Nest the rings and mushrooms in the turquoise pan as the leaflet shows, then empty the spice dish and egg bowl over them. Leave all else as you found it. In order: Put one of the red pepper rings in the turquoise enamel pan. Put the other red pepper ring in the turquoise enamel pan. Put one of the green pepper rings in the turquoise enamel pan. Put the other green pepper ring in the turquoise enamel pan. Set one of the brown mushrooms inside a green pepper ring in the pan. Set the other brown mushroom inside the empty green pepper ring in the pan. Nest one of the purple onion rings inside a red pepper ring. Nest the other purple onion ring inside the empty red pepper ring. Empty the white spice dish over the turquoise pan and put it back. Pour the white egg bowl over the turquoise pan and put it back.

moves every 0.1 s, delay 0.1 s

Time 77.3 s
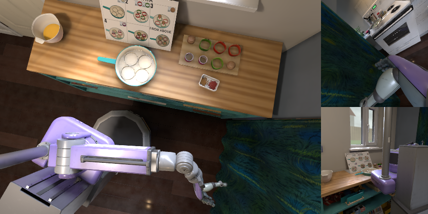C585 R557697174594524475467540414093t515490622i521603619m504605623r487605619l472601598e494681213

hold
Rm500499500
Ri498500500m500485501r500493502l500498501
Ri496500500m500461494r500464501l501481507
Ri495500500m501443477r501442485l504457503
Rm502449466r503440464l509440482
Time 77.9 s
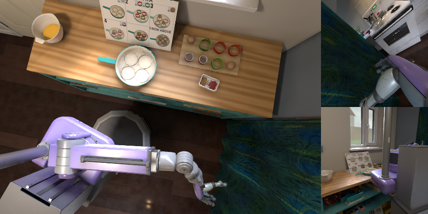C585 R557697174594524475467540414085t515490622i518603619m504577621r487582623l472590603e494681213

Rm502471471r504462462l509452467
Rm501489484r503484473
Rm501497494r501496488l502495487
Rr500499495l501499498
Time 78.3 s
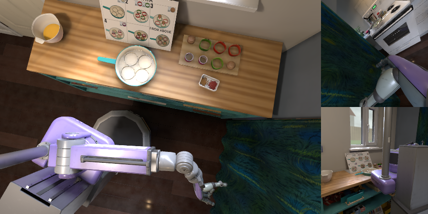C585 R557697174594524475467540414065t515490622i516603619m506537589r491532582l481534574e494681213

R501499502499499500500l501499498
R508496508495495501500m500500499r500499498
R518491519488489502500l501499498
R530486535480481503500l501500498
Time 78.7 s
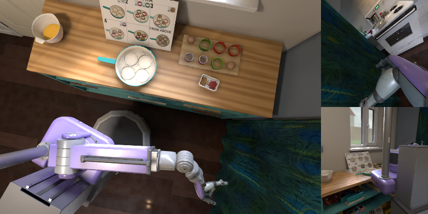C585 R560696178595524480473532409065t515490622i516603619m506536587r491531579l481532572e495681215

R539483553472473504500r500500499l501500499
R545482574463466506500
R546484597453460506500
R540490618446456505500
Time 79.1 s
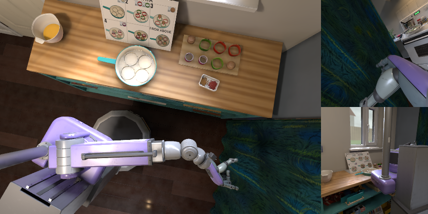C585 R576690202596528506509491401065t515490622i516603619m506536587r491531578l481532571e499684222

R529502637440453503500
R514516651434450500500
R495532656431448497500
R476546649432448494500
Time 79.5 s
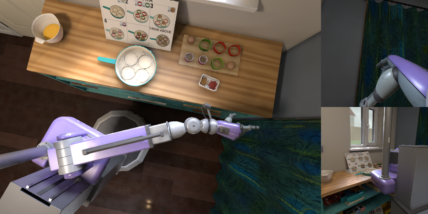C585 R585694260581551530559427467065t515490622i516603619m506536587r491531578l481532571e504690242

R459558637434447490500
R446566621438447488500
R439567598445448487500
R438567576451451487500
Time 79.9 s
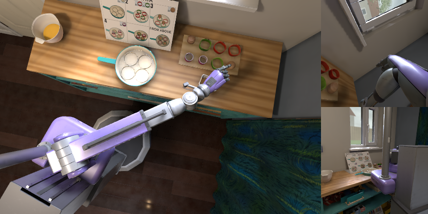C585 R568719314568568527531440573065t515490622i516603619m506536587r491531578l481532571e505698264

R443560554460456489500
R450551538467462491500
R461539524475470494500
R473526513484479497500
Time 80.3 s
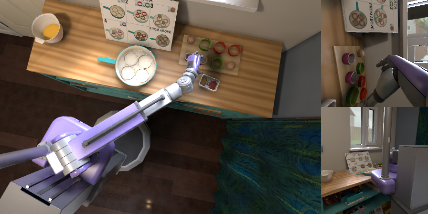C585 R546743335565571526474489596065t515490622i516603619m506536587r491531578l481532571e502705281

R485514506491489499500
R494504501497496500500
hold
hold
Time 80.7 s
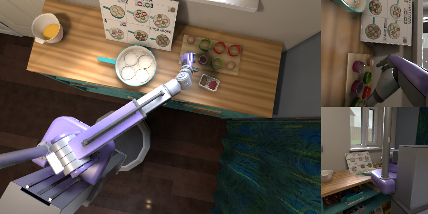C585 R540748338563573527460500592065t515490622i516603619m506536587r491531578l481532571e501707286

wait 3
R500499499
R500498499
hold
hold
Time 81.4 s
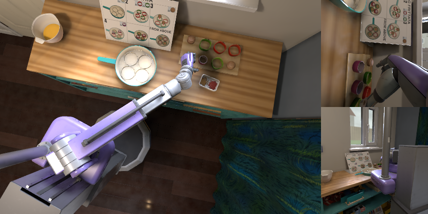C585 R540748338563573527460500592065t515490622i516603619m506536587r491531578l481532571e502706285

hold
B500498500
B500492500
B500482500
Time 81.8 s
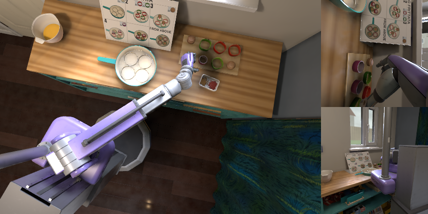C585 R540748337563573527460500592065t515490622i516603619m506536587r491531578l481532571e502706285

R501500498 B499471500
B499461500
B499452500
B499445500
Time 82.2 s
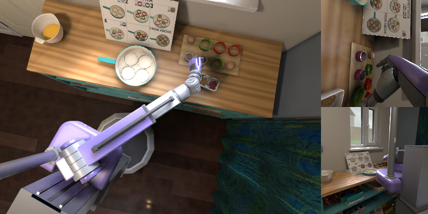C585 R553748330563573527460500592065t515490622i516603619m506536587r491531578l481532571e512706279

B499441500
B499437500
B499434500
B499434500
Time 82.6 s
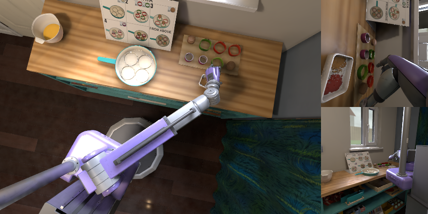C585 R576748317563573527460500592065t515490622i516603619m506536587r491531578l481532571e535706267

B499437500
B499441500
B499446500
B499453500
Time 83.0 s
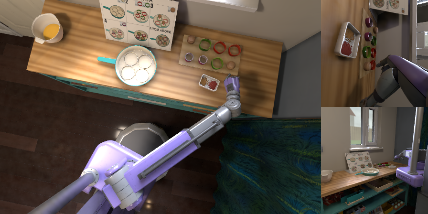C585 R600748304562573527460500592065t515490622i516603619m506536587r491531578l481532571e559706253

B499462500
B499473500
B500483500
hold
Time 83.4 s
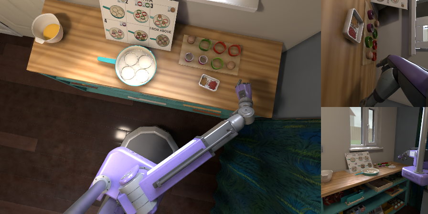C585 R614748297562573528460500592065t515490622i516603619m506536587r491531578l481532571e574706245

hold
hold
hold
R500499501
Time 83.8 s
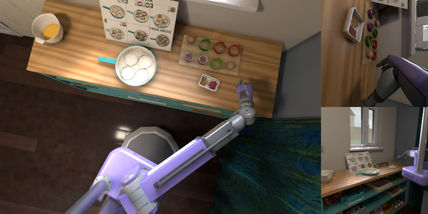C585 R614748297563573527460500592065t515490622i516603619m506536587r491531578l481532571e576706244

R499500510t500504500i500497501
R498502522t500505500i500496501
R497504537t500503500i500499500
R497505548t500508502i500493502m500499499r500500498l501500499
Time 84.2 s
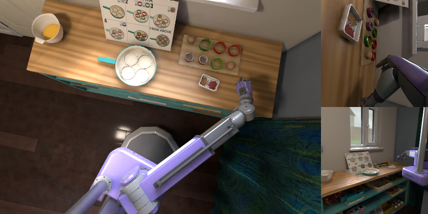C585 R613749305563573527460500592059t515494622i516600619m506536587r491531578l481532571e576707252

R496505555t500501500i500502499m499500500r500500499l501500500
R496505558i499500500m500500501
R496505559t500506500i500495501m500500499
R496506558t500517501i500484503m501498496r500499496l501500497
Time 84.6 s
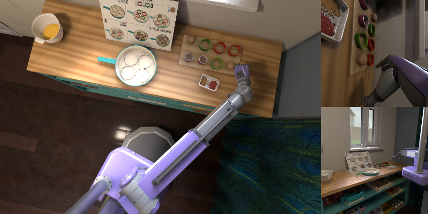C585 R612751326562573527460500592057t515496622i515600620m506536587r491531578l482532570e576709268

R496507557t500498500i500501500m500501500r500501500l500500501
R496509557m500501502r500500501
R496511553l500501502
R496512547t500496499i500503499m500500501
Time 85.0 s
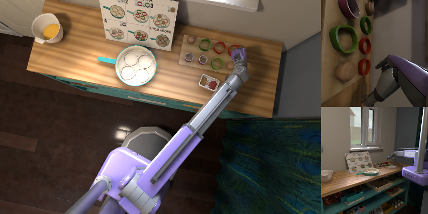C585 R611755350563573527460500592054t515498623i515598620m506536586r491531578l481532571e577712290

R497513533
R498513519l501500500
R499507507
hold
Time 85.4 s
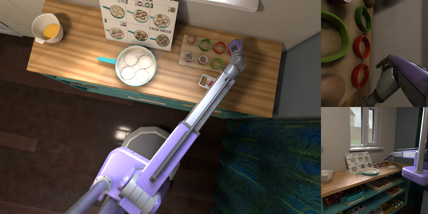C585 R610761362563573527460500592057t515496622i515599620m506536587r491531579l482532570e577718304

R500499499
hold
hold
R499507499t500503500i500501500
R498516499t500504500i500501500
